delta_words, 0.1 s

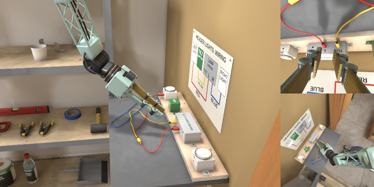R 76 577 959, 77 60 -20, 26 -2 96, 32. Camera 689, 0 46 89, 100 0 0

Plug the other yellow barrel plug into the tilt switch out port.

R left 19 down 1 near 5 tipnear 1 cw 11
